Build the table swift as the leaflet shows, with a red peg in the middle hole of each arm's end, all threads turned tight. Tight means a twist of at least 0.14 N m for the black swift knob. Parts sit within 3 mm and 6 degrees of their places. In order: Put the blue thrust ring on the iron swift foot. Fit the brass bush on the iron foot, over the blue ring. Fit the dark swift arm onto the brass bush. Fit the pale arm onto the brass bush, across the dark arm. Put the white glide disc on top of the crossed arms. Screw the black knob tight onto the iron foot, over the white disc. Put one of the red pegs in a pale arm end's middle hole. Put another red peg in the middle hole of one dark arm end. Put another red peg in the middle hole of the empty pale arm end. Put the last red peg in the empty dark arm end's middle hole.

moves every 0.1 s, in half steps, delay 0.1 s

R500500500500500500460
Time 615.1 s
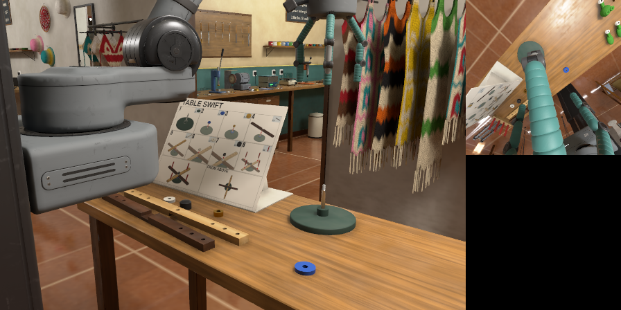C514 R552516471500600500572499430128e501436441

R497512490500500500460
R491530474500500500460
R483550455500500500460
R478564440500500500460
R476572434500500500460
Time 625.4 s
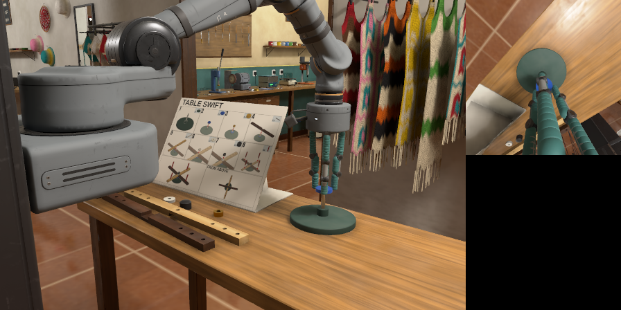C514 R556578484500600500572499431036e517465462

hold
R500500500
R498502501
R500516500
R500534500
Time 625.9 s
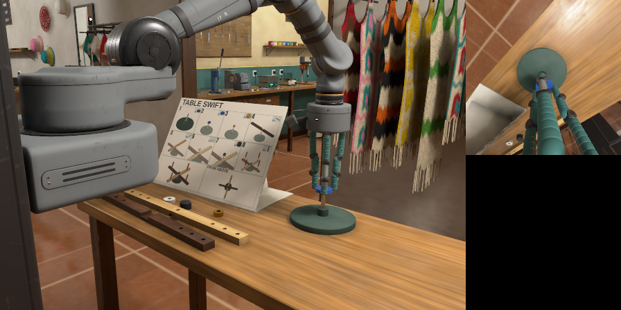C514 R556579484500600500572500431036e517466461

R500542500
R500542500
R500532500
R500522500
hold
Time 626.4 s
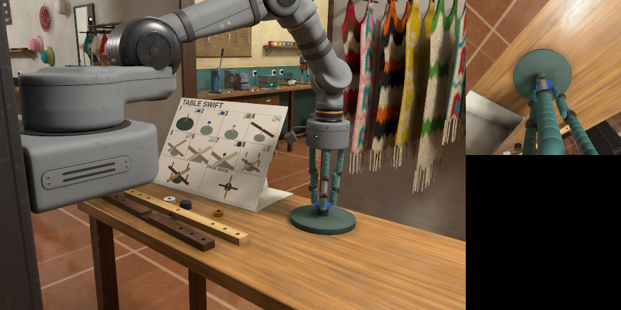C514 R556589484500600500572500431036e520473463

hold
R500502500
hold
R500502500500500500510
R500502500500500500509
hold
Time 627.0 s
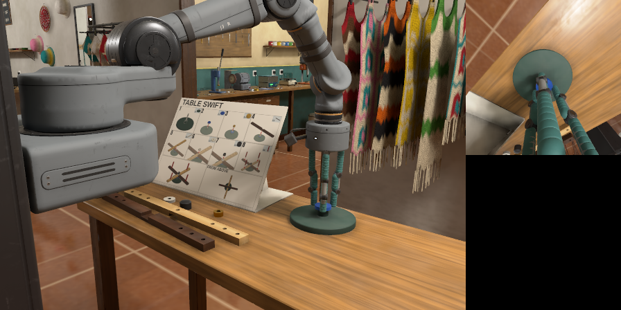C514 R556589484500600500572500431044e520473463

hold
R500486500
R500460500
R500432500
R499410498
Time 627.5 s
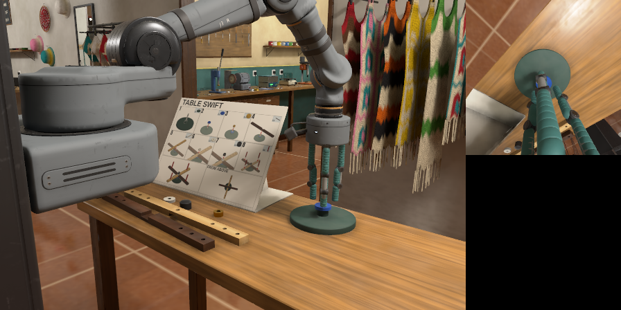C514 R556578484500600500572500431046e518467462

R479416502
R444446508
R415482514
R402508514
R399522514e437488524
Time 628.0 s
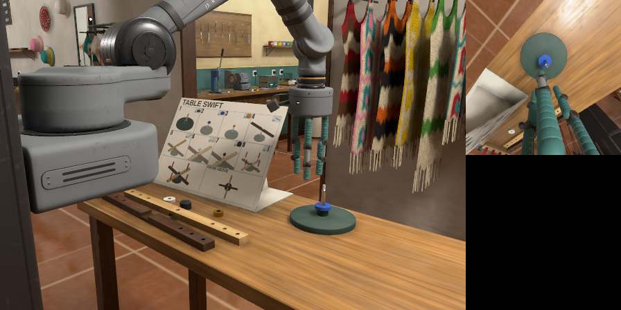C514 R540570486500600501572500431046e504454462

R399526514
R397524514
R398524513
R399526514
R399526514
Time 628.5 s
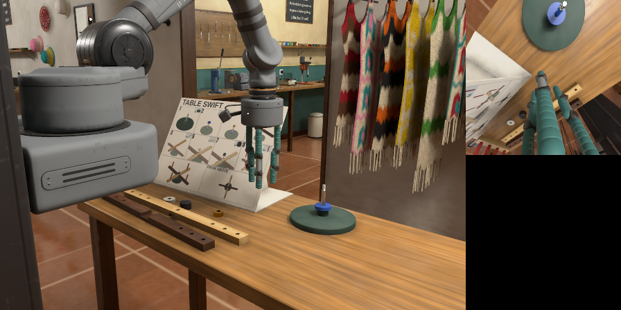C514 R512577490500600501572500431046e488452469

R402528514
R408536512
R428544508498500501500
R460548505
R484538503
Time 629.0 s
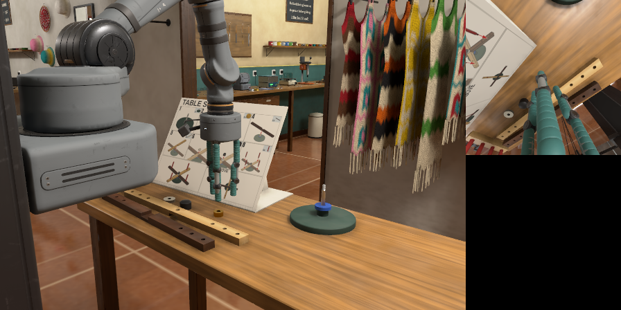C514 R491587493500600500572500431046e478458478

hold
R500502500
hold
hold
R501520504
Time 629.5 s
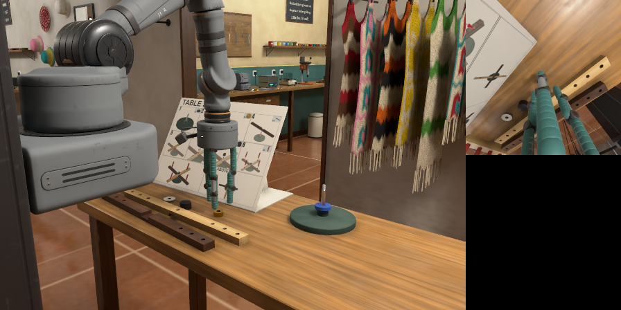C514 R491589493500600500572500431046e478459479

R501538507
R501538507
R500526503
R500514500
hold
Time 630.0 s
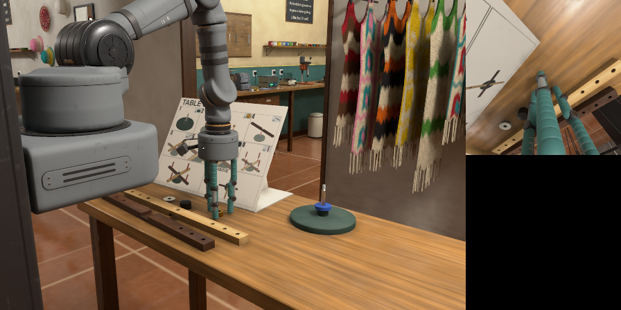C514 R491597494500600500572500431046e481466483

hold
hold
R498500501500500500460
R500500500500500500460
R500500500500500500460
R500500500500500500460
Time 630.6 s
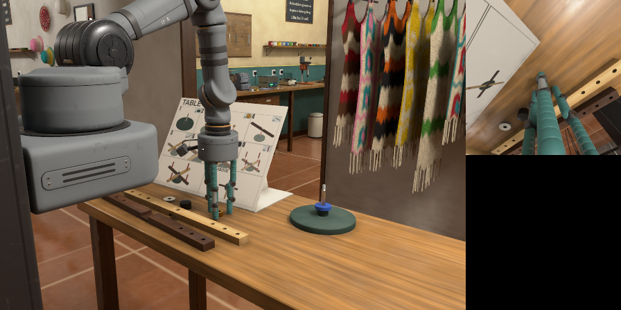C514 R491597494500600500572500430030e480466483

R500500500500500500466
hold
hold
hold
hold
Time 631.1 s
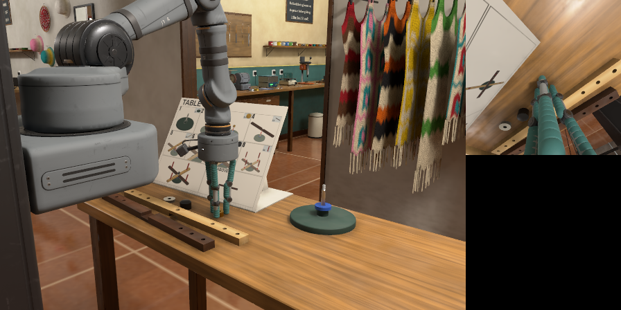C514 R491597494500600500572500431023e480466483

hold
R502486499
R504462499
R522446495
R550444491
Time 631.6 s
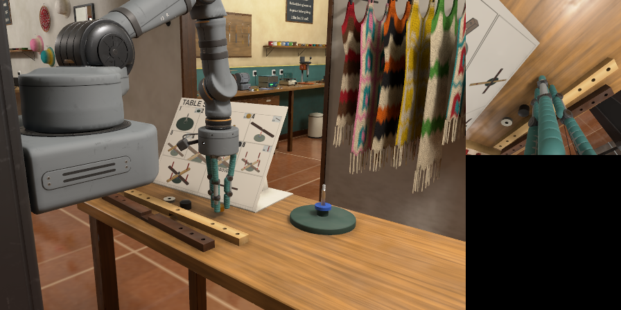C514 R494589494500600500572500431023e480460479

R576452488
R591462486
R595468485
R595470485
R595470485
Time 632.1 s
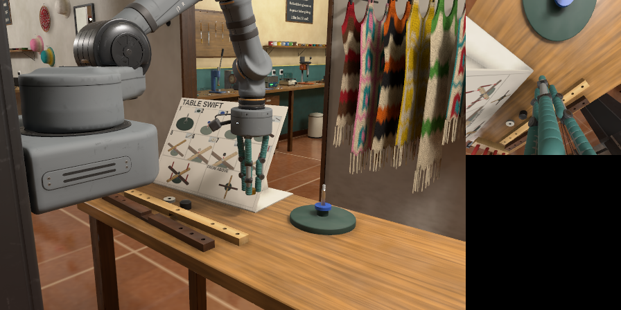C514 R516579490499600500572500430023e493455470

R596472484
R598472486
R596472484
R593470487
R592470485
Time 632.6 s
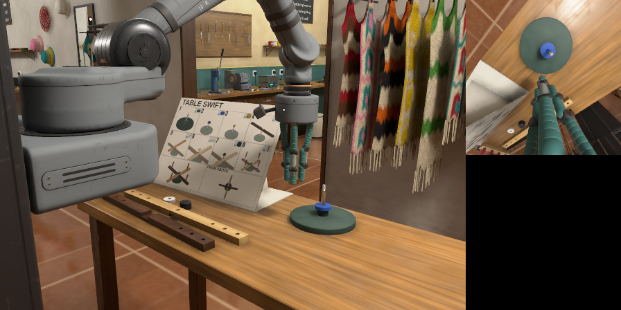C514 R545570485499600499572500430023e507457463

R579482488
R556502492502500499500
R530510495
R512506498
hold
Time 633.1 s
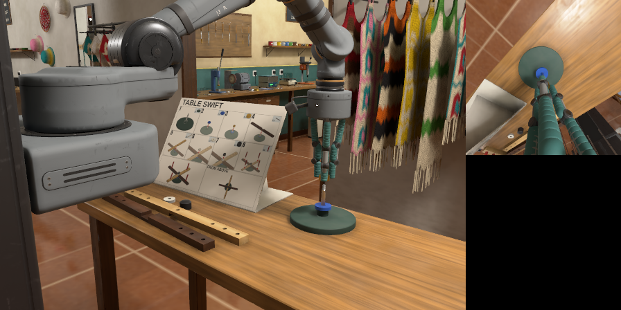C514 R556570484500600500572500431023e515461460

hold
hold
R498514501
R498528501
R500532503
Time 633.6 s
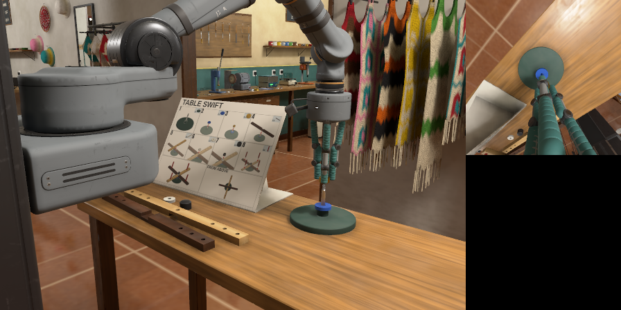C514 R555574484500600500572500431023e516463461

R501528502
R500516500
hold
hold
hold
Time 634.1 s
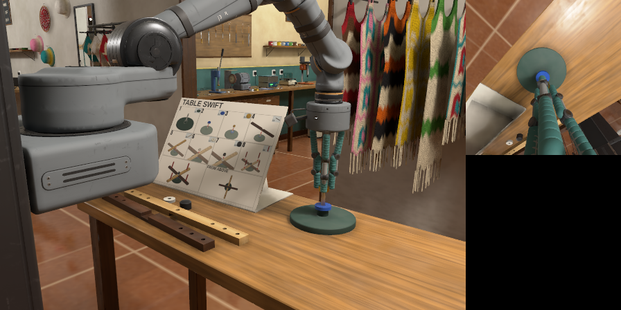C514 R555577484500600500572500431023e517465461

R500524500
R500546500
R501546502
R501532502
R500516500
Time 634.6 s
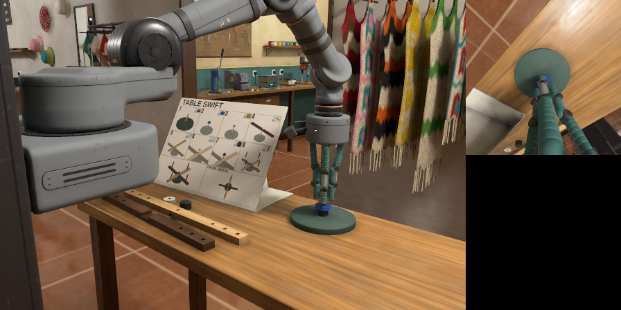C514 R556586484500600500572500431023e519471463

hold
hold
R500500500500500500534
hold
hold
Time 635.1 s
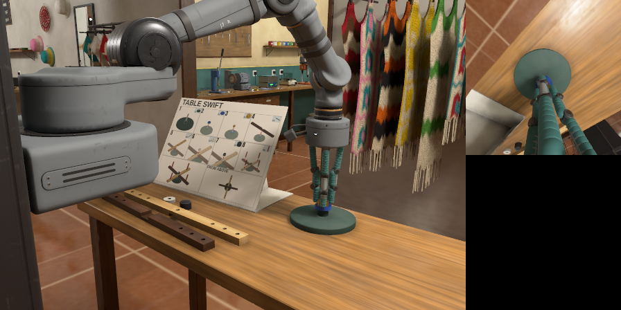C514 R556586484500600500572500431030e519471463

hold
hold
hold
hold
hold
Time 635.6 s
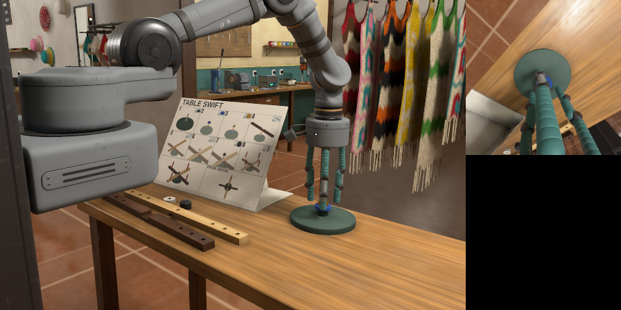C514 R556586484500600500572500431057e519471463

R500486500
R500458500
R496430498
R492408499
R466418500500496500500
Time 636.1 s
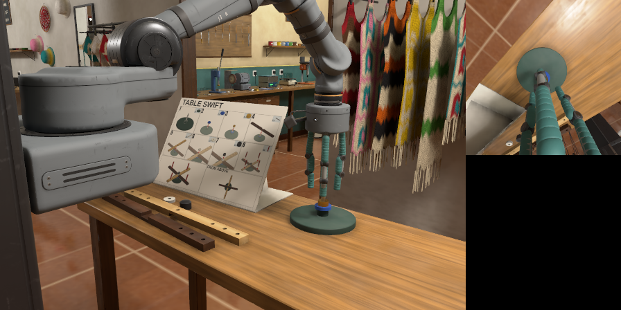C514 R555573484500600500572500431057e515461460

R428458501498490501500e439450502
R398492503498486501500e429462512
R388508503498486501500
R391514501498488501500
R394516498498486501500
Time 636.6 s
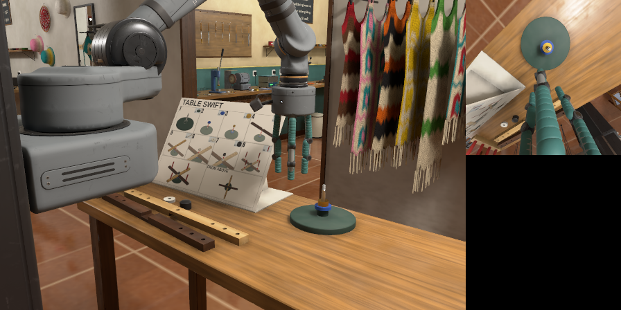C514 R530569484500600500579500439057e497450462

R392514499498486501500
R389514502498486501500
R389516502498486501500
R393516501498486501500
R393514501498486501500
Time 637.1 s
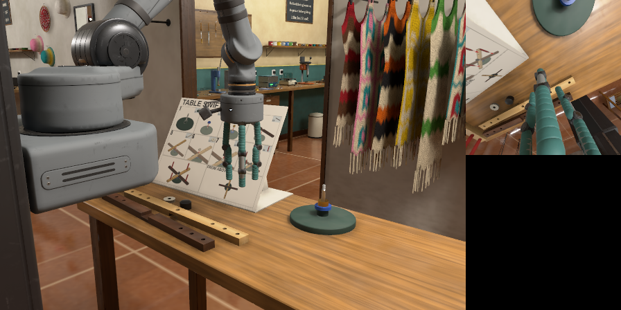C514 R500573484500600500587500450057e480446467

R393514501500486500500
R391514501500486500500
R391514501498488501500
R392516502498486501500e422506519
R393516501501486502500e416512508
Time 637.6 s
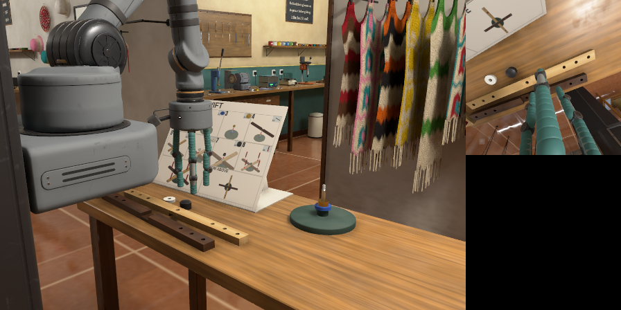C514 R470577485501600500593499462057e461446473

R392518499501486502500e411514507
R395524500498486501500
R420534502498490501500
R456546503500494500500
R483540501
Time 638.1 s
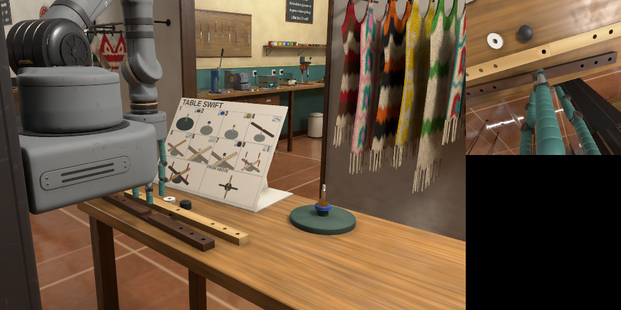C514 R447587485500600500596500472057e444453478

Re482522476
Re484508466
Re484504466
Re484506466
hold
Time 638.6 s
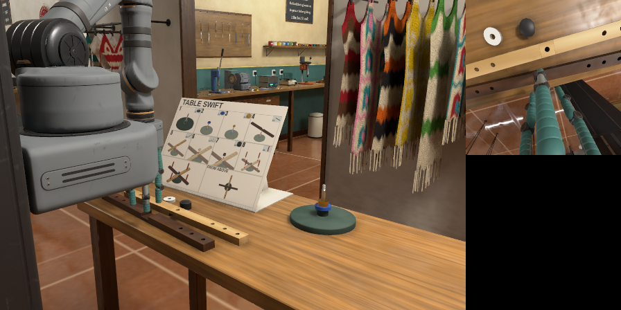C514 R447588485500600500596500472057e443455480

R500502500
R498514504
R498534510
R496544511
R498540507
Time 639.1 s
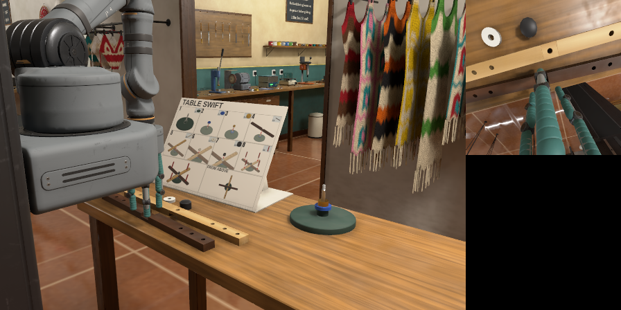C514 R446595487500600500596500472057e444461483

R500526503
R502510499
R502502499
hold
hold
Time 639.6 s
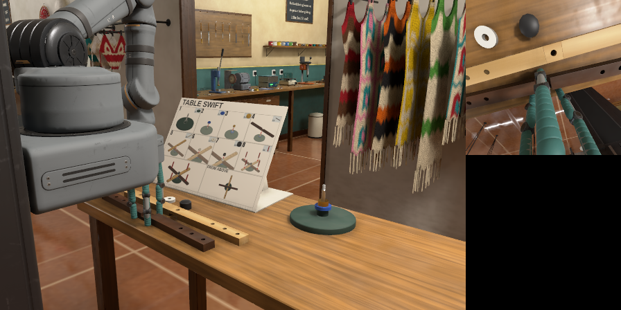C514 R446597487500600500596500472057e445464485

R500500500500500500460
R500500500500500500460
R500500500500500500460
R500500500500500500460
R500500500500500500490
R500500500500500500490
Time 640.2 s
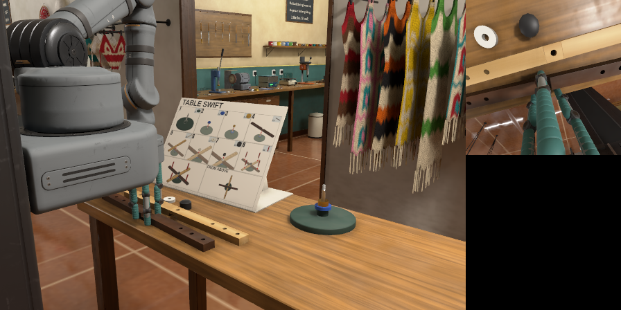C514 R446597487500600500596500472047e445464485

R500500500500500500490
hold
R500486500
R504462499
R526446499500494500500
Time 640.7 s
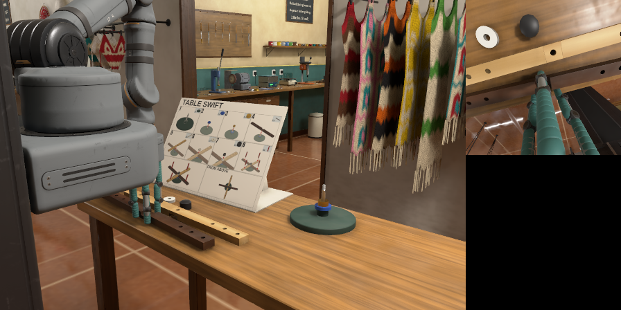C514 R446594487500600500596500472046e444461483

R557446496498488501500
R583454496498484501500e557462465
R597466497500482500500e560478462
R600474497500482500500e567482467
R598476496500482500500e566488473
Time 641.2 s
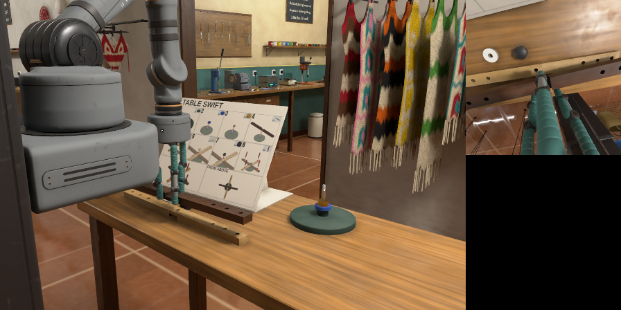C514 R468582486500600500599500487046e459451474

R601476496500480500500
R602474497502480499500
R600476494502482499500
R598476496502482499500
R598476496499482498500
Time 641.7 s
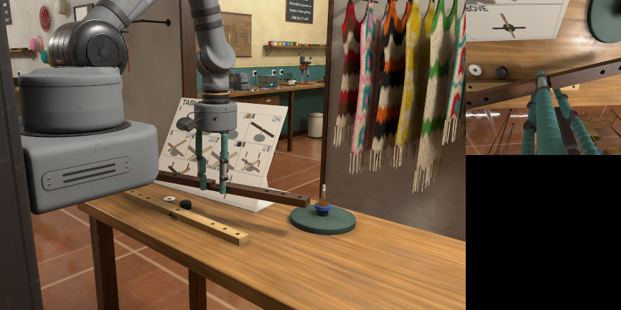C514 R498575484499600500600501507046e477448468

R601476496499480498500
R600476497502480499500
R600476497502482499500
R600474494502482499500
R598476496502482499500
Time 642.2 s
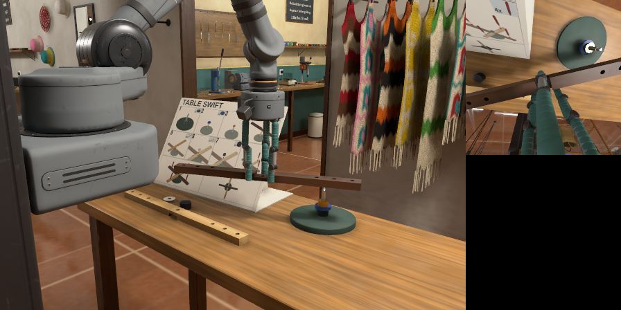C514 R526568483500600500597501525046e492449463

R601476496502480499500
R600476497502480499500
R598484496502482499500
R595496495500482497500
R576516496502486499500
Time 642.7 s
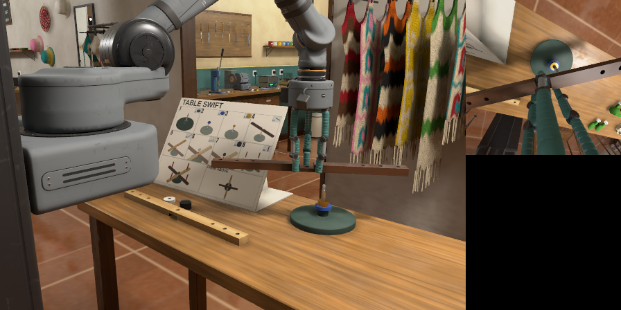C514 R552565482499600499591501542046e509455459

R541534499502494499500
R514534501500498497500
R501516502
hold
hold
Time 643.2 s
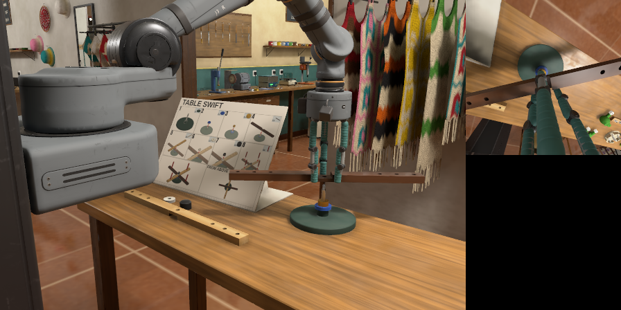C514 R555570482500600500590500544046e514460459

hold
R500514500
R500528500
R500532500
R500528500
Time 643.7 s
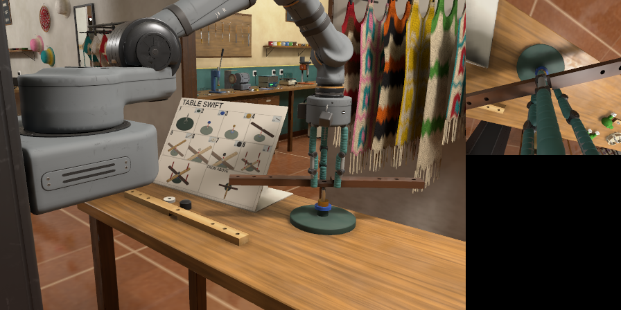C514 R556575481500600499590500544046e516463460

R500518500
R500504500
hold
hold
R499514498
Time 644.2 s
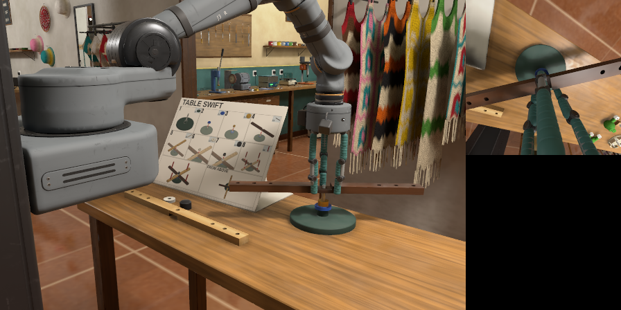C514 R555578481500600500590500544046e517464460

R497530497
R497532497
R499522498
R499510498500500500500
hold
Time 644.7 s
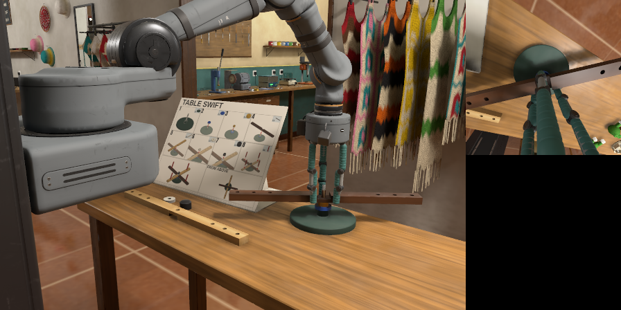C514 R555584481500600500590500544046e518468461

hold
R499502498498500501511
hold
hold
hold
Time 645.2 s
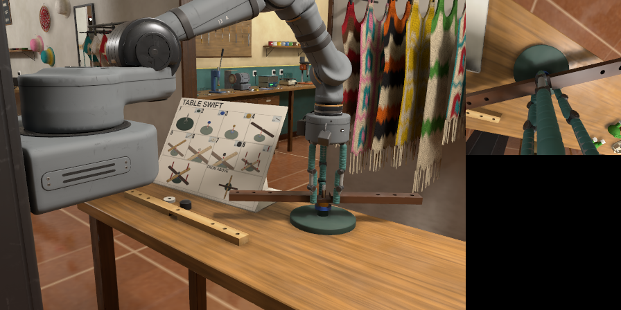C514 R555584481500600500590500544048e518468461

hold
hold
hold
hold
R500486500
R500460500
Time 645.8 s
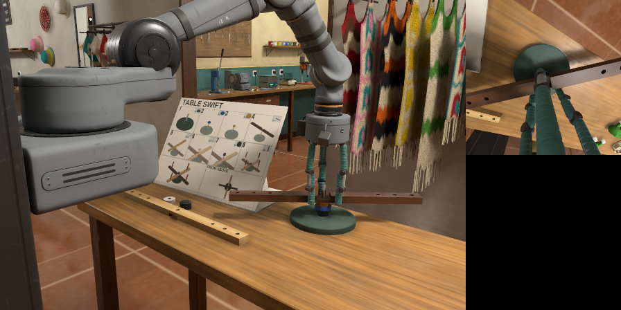C514 R555583481500600500590500544057e518468461

R494434500502502499500e471458490
R480416498500504500500
R452430499498510501500
R421470499498520501500
R399500499500526500500
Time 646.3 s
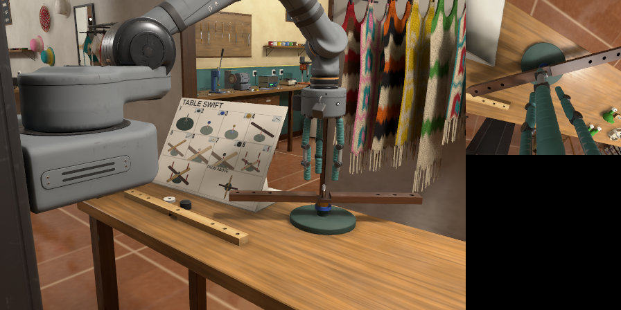C514 R548567481500600500592500539057e506454459

R392510499498526501500
R392510499498526501500
R394510498498526501500
R394512498498526501500
R394512498498526501500
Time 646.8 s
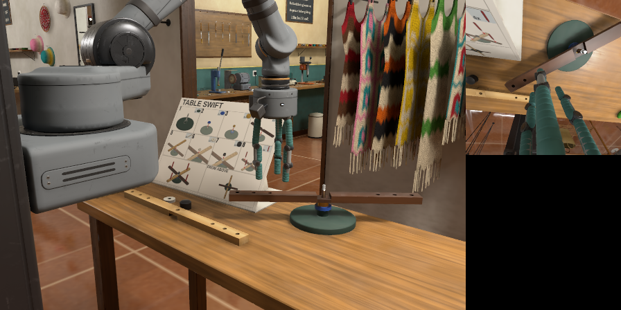C514 R519569481501600500599499515057e488447462

R394510498498526501500
R394510498498526501500
R395512497500526503500
R395516497500526503500
R404530498500524500500
